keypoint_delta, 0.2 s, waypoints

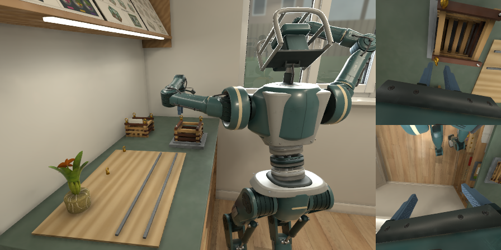R 549 93 1130, 0 100 0, -99 0 -12, 110. L -55 374 1296, -1 100 0, -28 0 -96, 28. Base. Camera 550, -1 34 94, 100 2 0

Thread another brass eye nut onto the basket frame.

R500500499 L475483465505500499493500502 B500500500
